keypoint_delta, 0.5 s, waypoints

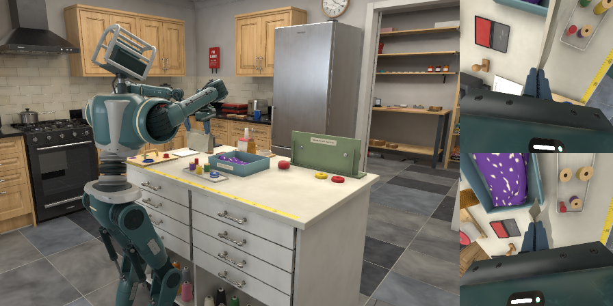R -121 301 1763, 10 98 16, -66 19 -73, 2. L -237 301 1860, 27 96 5, -62 21 -76, 3. Base. Camera 512, 0 23 97, 100 0 0

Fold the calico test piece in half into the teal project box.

R622510490519491518525494525 L611515493540489515541479521 B500500500
